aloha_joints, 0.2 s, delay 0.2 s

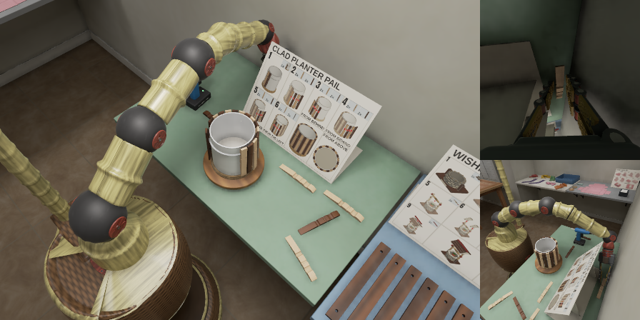R joints -13 61 6 50 -41 64 123, 873 30 30, 19 -56 -81, 98 4 20, 27. Torso joints 125. Base. Camera 23 -472 1001, 40 38 -83, 69 -72 0
[-0.228, 1.058, 0.112, 0.881, -0.707, 1.121, 2.148, 0.21, 0.125, 0.000, 0.000, 0.000]

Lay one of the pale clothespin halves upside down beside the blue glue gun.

[-0.228, 1.060, 0.114, 0.881, -0.709, 1.117, 2.151, 0.21, 0.125, 0.000, 0.000, 0.000]
